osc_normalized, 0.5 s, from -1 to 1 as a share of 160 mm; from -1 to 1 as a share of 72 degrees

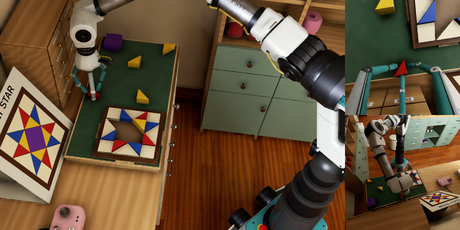R 419 -717 54, 0 0 -100, 99 11 0, 33, tips 0 -23 199, 20 11 200, -20 11 199. Base. Camera 855 156 1165, -43 -44 -79, -77 63 6

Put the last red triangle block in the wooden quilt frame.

[0.000, 0.000, 0.000, 0.000, 0.000, 0.000, 0.91, 0.000, 0.067, -0.018, -0.082, -0.045, -0.023, 0.081, -0.043, -0.024, 0.000, 0.000, 0.000]
